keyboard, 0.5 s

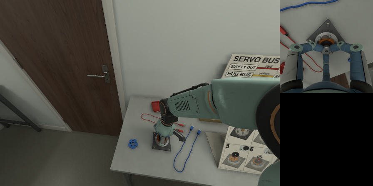R 124 576 286, 0 100 0, -98 0 -21, 19, tips 0 -18 132, 15 9 132, -15 8 132. Base. Camera 625, 0 66 75, 100 0 0

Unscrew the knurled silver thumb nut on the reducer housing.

> a1 q61 x15 index 0 -1 0 middle 0 1 1
